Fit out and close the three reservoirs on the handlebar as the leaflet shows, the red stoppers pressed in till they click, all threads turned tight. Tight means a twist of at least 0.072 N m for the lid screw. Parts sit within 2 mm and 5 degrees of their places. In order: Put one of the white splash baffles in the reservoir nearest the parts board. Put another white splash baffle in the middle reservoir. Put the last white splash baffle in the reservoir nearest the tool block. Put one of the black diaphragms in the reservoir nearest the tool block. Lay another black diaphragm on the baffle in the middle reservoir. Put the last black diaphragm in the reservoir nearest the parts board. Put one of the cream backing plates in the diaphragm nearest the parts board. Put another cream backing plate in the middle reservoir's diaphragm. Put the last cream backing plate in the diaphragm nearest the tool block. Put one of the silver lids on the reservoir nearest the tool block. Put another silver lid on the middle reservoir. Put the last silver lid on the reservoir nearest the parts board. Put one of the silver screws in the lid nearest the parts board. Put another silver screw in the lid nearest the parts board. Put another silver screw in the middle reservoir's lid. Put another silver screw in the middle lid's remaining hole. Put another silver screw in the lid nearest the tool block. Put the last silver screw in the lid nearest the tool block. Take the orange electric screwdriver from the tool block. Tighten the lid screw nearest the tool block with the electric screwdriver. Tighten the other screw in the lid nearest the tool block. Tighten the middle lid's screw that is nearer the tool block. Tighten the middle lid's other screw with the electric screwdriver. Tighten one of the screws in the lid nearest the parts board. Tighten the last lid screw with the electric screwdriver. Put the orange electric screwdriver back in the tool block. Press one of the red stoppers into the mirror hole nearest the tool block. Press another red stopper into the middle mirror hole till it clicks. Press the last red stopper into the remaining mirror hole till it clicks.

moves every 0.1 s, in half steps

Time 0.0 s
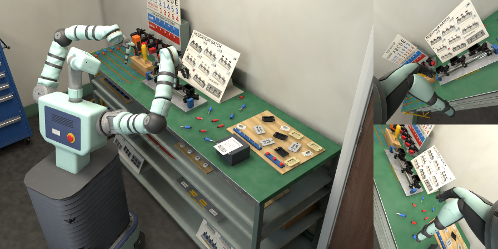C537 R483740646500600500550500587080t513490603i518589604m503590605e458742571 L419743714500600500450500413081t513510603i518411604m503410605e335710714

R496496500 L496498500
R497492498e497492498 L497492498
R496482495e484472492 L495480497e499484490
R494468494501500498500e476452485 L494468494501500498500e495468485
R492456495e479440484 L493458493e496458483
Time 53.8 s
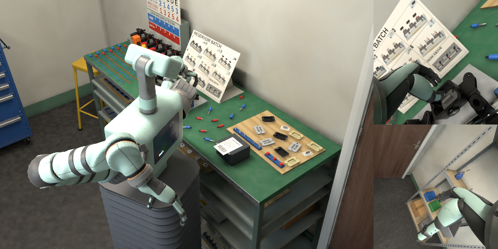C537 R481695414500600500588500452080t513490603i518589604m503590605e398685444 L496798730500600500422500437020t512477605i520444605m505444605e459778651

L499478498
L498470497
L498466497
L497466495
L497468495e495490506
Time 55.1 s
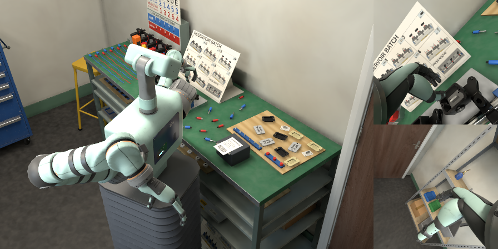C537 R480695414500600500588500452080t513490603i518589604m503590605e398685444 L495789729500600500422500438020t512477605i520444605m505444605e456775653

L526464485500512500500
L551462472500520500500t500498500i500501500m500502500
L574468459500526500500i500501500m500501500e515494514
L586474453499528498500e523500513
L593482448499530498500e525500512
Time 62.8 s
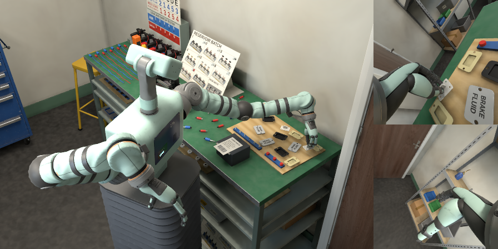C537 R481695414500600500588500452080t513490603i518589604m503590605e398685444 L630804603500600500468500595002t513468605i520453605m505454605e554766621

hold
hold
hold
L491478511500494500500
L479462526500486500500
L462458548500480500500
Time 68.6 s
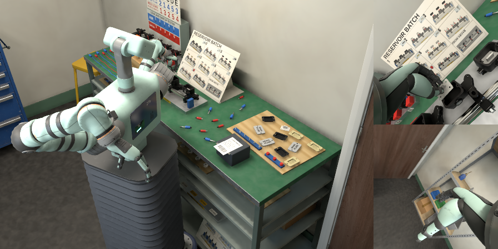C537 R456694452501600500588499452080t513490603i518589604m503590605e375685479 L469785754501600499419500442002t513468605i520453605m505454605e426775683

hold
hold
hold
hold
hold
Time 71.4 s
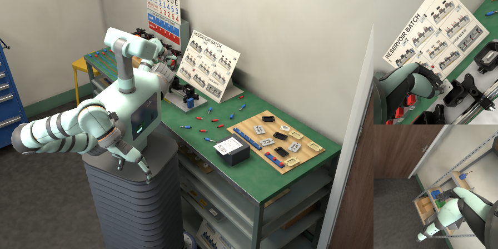C537 R457695450500600500588500452080t513490603i518589604m503590605e374685480 L469784754500600500419500441002t513468605i520453605m505454605e425775684

L502524496502500499500
L502526496
L502522499
L502512499
L502502499
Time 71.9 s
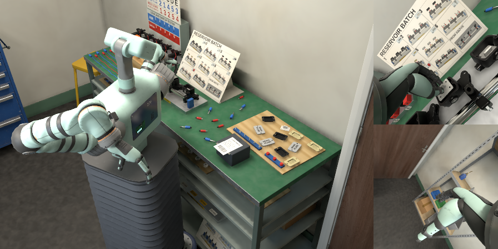C537 R457695450500600500588500452080t513490603i518589604m503590605e374685480 L469791753500600500419501441002t513468605i520453605m505454605e426779681

hold
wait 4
L503500501
L501504502497500499500
L500506500
L502506499
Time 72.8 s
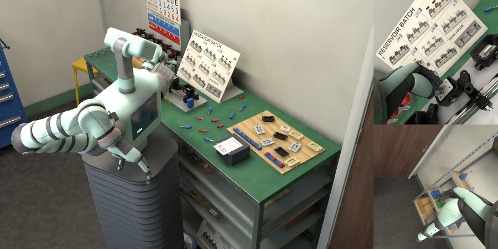C537 R457695450500600500588500452080t513490603i518589604m503590605e374685480 L469792753501600499419500441002t513468605i520453605m505454605e426779681

L502508499
L502508499
L502510499e511510495
L502510499
L503508501
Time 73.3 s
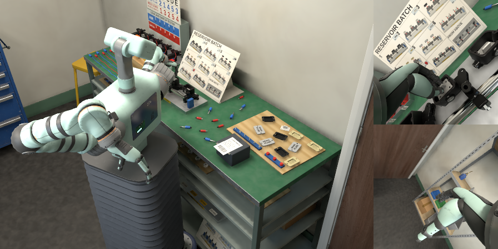C537 R457695450500600500588500452080t513490603i518589604m503590605e374685480 L469795753501600499419500441002t513468605i520453605m505454605e428781679

L503504501
L502500499
hold
hold
Lt500499500
hold
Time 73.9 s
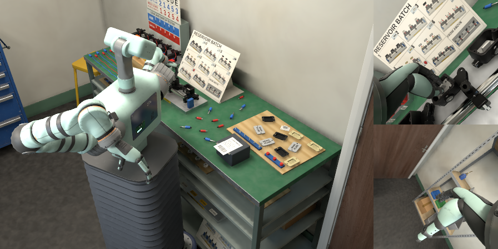C537 R457695450500600500588500452080t513490603i518589604m503590605e374685480 L469796753501600499419500441002t513468605i520453605m505454605e428781679

Lt500501500i500499500m500499500
Lt500501500i500498500m500498500
Lt500502500i500498500m500497500
hold
hold
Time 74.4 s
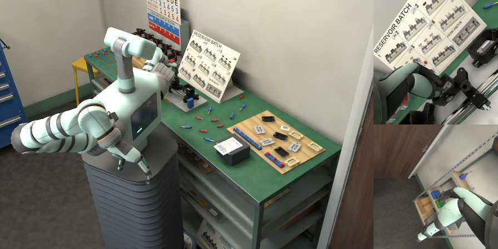C537 R457695450500600500588500452080t513490603i518589604m503590605e374685480 L469796753501600499419500441006t513470605i520451605m505453605e428781679

hold
Lm500498501
hold
Lm500497501
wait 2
L503492501m500497502
L503484501
L503476501m500498501
L502472499m500500499
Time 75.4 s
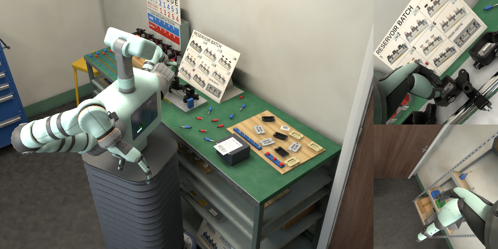C537 R457695450500600500588500452080t513490603i518589604m503590605e374685480 L469794753500600499419500441008t513470605i520451605m505450606e427780680

R502498499 L502470499m500501499
L500472500
L500482500
hold
hold
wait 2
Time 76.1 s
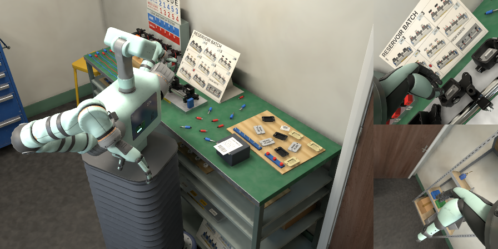C537 R457695450500600500588500452080t513490603i518589604m503590605e374685480 L469788753501600499419500441007t513471605i520451605m505450605e425777682

hold
L512480492501498502500t500504500i500496500m500496500e501498504
L525464483501496502500e497494507
L548462467500494500500m500497500e499494506
L571466451499494498500e503498505
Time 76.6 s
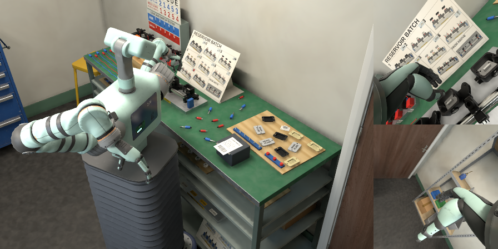C537 R456695450500600500588500452080t513490603i518589604m503590605e374685480 L476782748500600500421500438015t512474605i520447605m505447605e425776683

L582476443499494498500e511504505
L587486440500492500500e517506508
L589490439500492500500e525506512
L589494439499492498500e530506516
L589498439499492498500e537504518
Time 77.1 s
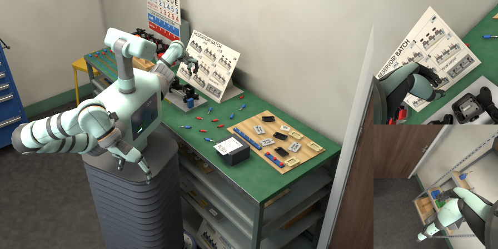C537 R457695450500600500588500452080t513490603i518589604m503590605e374685480 L500779732500600500426500432015t512475605i520447605m505447605e430777686

L589498439499494498500e545502523
L589498439499494498500e551500525
L589502439498492501500e558500528
L588502437500492500500e564498526
L587502440499492498500e570496525
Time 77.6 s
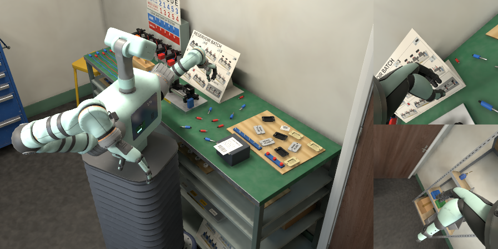C537 R457695450500600500588500452080t513490603i518589604m503590605e374685480 L524780715500600501432500427015t512475605i520447605m505447605e445777693

L587504440499492498500e576494523
L586506438499492498500e585492517
L586506438499492498500e587494510
L586508441500492500500e592494503
L587510440500492500500e593496494
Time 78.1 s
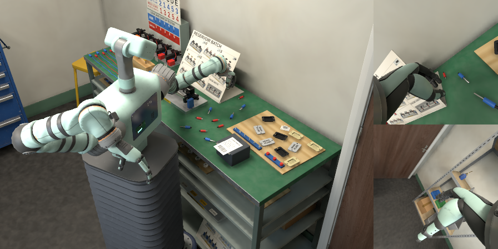C537 R457695450500600500588500452080t513490603i518589604m503590605e374685480 L548783698499600501438500422015t512475605i520447605m505447605e469775697

L586510438499494498500e593496487
L585512439499494498500e591500476
L583514441499492498500
L585516439499492498500
L585518439499492498500
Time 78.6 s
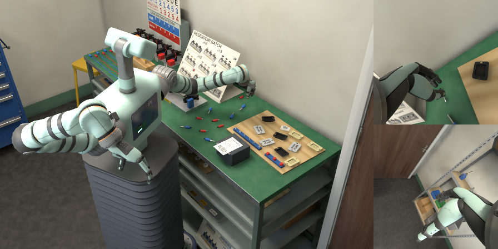C537 R457695450500600500588500452080t513490603i518589604m503590605e374685480 L570787683499600501443500418015t512475605i520447605m505447605e495775690

L583520441499492498500
L583522441499494498500
L582524439499494498500
L580524440498492497500
L580528440498492497500
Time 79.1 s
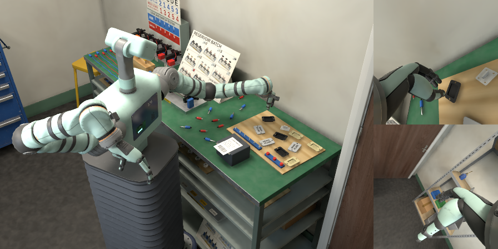C537 R457695450500600500588500452080t513490603i518589604m503590605e374685480 L596794665499600501451500413015t512475605i520447605m505447605e516772673

L580532443499494498500
L575536446499494498500
L565538450498494497500
L546536464
L524530479499500498500
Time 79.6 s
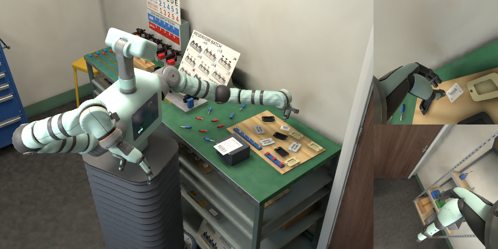C537 R457695450500600500588500453080t513490603i518589604m503590605e374685480 L613804653499600501456500410015t512475605i520447605m505447605e531765655

L509516492499500498500
hold
hold
hold
hold
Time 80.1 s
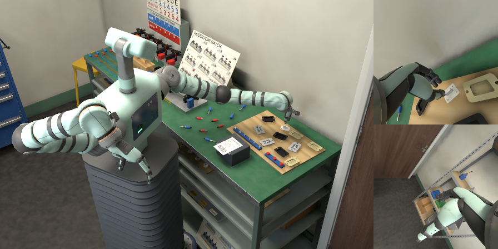C537 R457695450500600500588500452080t513490603i518589604m503590605e374685480 L614806653500600501456500410015t512475605i520447605m505447605e532764654

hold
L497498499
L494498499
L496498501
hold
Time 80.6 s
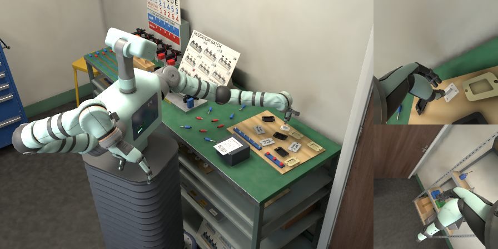C537 R457695450500600500588500452080t513490603i518589604m503590605e374685480 L613806652500600500456500410015t512475605i520447605m505447605e531765654

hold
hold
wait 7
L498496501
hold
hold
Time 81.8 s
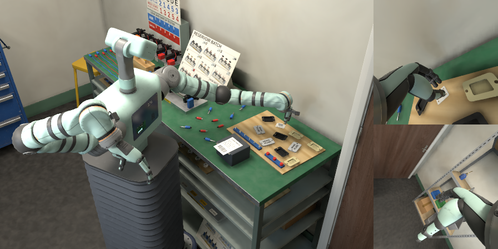C537 R457695450500600500588500452080t513490603i518589604m503590605e374685480 L614806653500600500456500410015t512475605i520447605m505447605e531765654

L486504512
L477510523499502498500e482512534
L475518527
L477522526499502498500
L486522515
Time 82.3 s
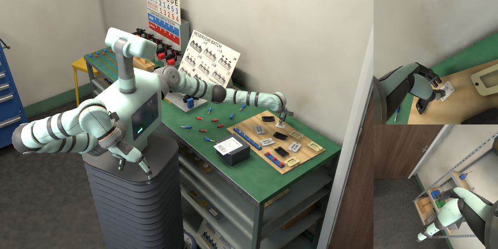C537 R457695450500600500588500452080t513490603i518589604m503590605e374685480 L609810658501600500455500411015t512475605i520447605m505447605e527768661

L495518506
L498514501
L497506499
L497500499
hold
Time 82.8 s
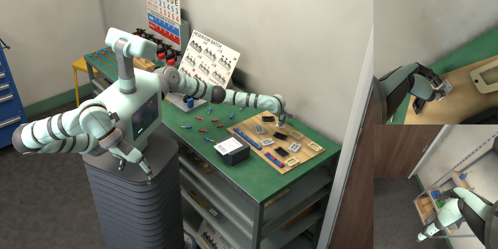C537 R457695450500600500588500452080t513490603i518589604m503590605e374685480 L608814658501600500455500411015t512475605i520447605m505447605e526769661

Lt500495500i500502500m500503500
Lt500493500i500504500m500505500
Lt500493500i500505500m500505500
Lt500494500i500505500m500506500
Lt500494500i500505500m500506500
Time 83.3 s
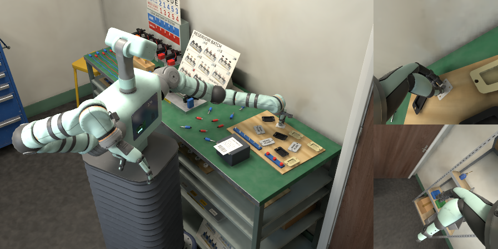C537 R457695450500600500588500452080t513490603i518589604m503590605e374685480 L608814658501600500455500411002t513467605i520452605m505453606e526769661

Lt500498500i500505500m500504500
Lt500497499i500500499m500501499
L498494501
L498488501
L498476501
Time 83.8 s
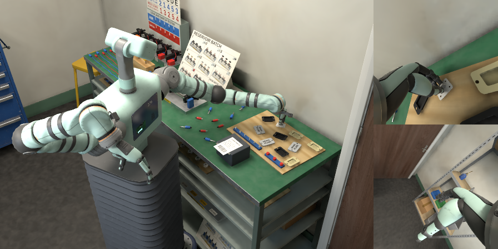C537 R457695450500600500588500452080t513490603i518589604m503590605e374685480 L608812658501600500455500411002t513467605i520452605m505453606e526769661

L498466501
L498462501
L498462501
L498470501
L498480501
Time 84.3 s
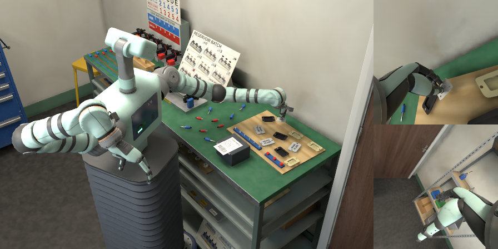C537 R457695450500600500588500452080t513490603i518589604m503590605e374685480 L608804658501600500455500411002t513467605i520452605m505453606e526768662

hold
L498494501
hold
hold
L488478508500502500500
L475460517500504500500
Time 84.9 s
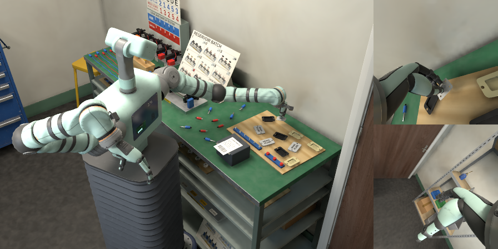C537 R457695450500600500588500453080t513490603i518589604m503590605e374685480 L608801659501600500454500411002t513467605i520452605m505453606e526768663

L455452533500504500500e471506546
L434452548499506503500e455510562
L422456559499506503500
L418462564500506500500
L415468563501506502500
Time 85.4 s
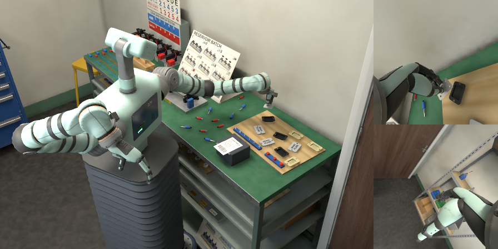C537 R457695450500600500588500452080t513490603i518589604m503590605e374685480 L590790672502600500449500414002t513467605i520452605m505453606e512771679

L413472565499506503500
L413474565499506503500
L412478566502508503500e418498554
L412480566501508502500
L413480567499506503500
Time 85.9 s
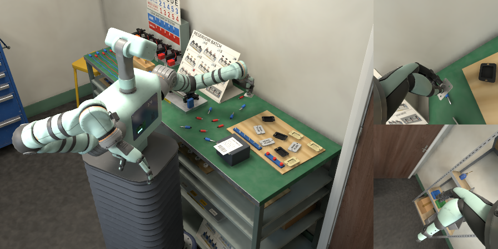C537 R457695450500600500588500452080t513490603i518589604m503590605e374685480 L567784689501600500443501418002t513467605i520452605m505453606e490772694

L413482567499506503500
L412484566501506502500
L412484566501506502500
L412486566499506503500e412508502
L412488566501506502500e415510493
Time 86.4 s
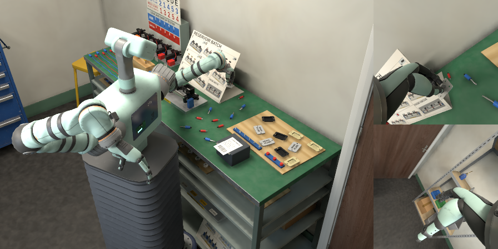C537 R457695450500600500588500452080t513490603i518589604m503590605e374685480 L543779707501600499438500422002t513467605i520452605m505453606e465773699

L413490567501506502500e417508489
L413490567501506502500e422506486
L412492566501506502500e427504482
L412494566501506502500e435504479
L413494567501506502500e442502479
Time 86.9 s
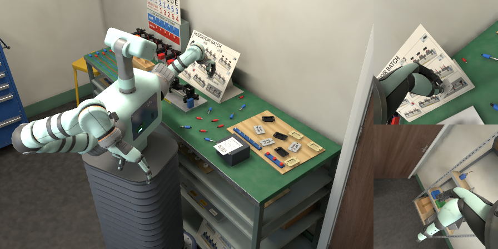C537 R457695450500600500588500452080t513490603i518589604m503590605e374685480 L519777726500600500433500426002t513467605i520452605m505453606e444775694

L413494564500506500500e449500479
L413496564500506500500e458498481
L414498566501508502500e463496484
L416500565501508502500e468492488
L415500563501506502500e473490492
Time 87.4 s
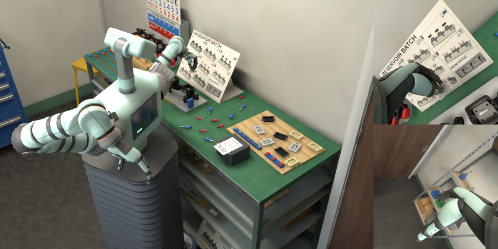C537 R457695450500600500588500453080t513490603i518589604m503590605e374685480 L494777744500600499428500431002t513467605i520452605m505453606e432774689

L413500564501506502500e479488498
L413502564501506502500e482486502
L415504563501506502500e486482507
L416504565501506502500e492478513
L416504565501506502500e494474516
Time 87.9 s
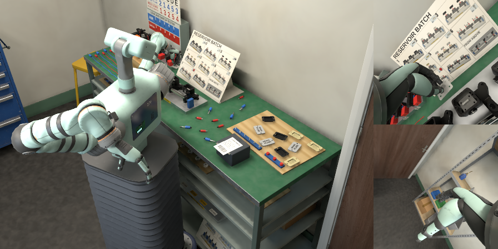C537 R457695450500600500588500452080t513490603i518589604m503590605e374685480 L470778762500600499423500436002t513467605i520452605m505453606e428770691

L418506564501506502500e499468523
L418508564501506502500e502462528
L420510560502506503500e504456531
L428512554502506503500
L450514540
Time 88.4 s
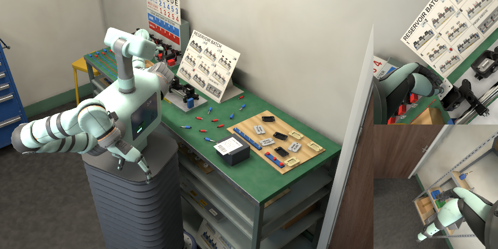C537 R456695450500600500588500453080t513490603i518589604m503590605e374685480 L447782779501600499419500441002t513467605i520452605m505453606e428758699

L471514522502502503500
L488506511
L499500503501500502500
L502498499
hold
hold
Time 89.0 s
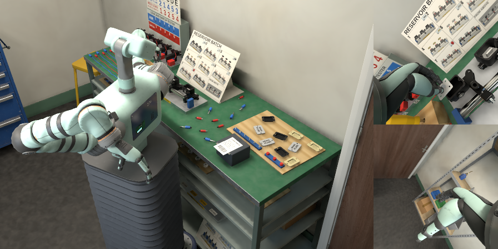C537 R457695450500600500588500452080t513490603i518589604m503590605e374685480 L443784782500600500419500442002t513467605i520452605m505453606e429754701

hold
hold
hold
hold
hold
L505496497
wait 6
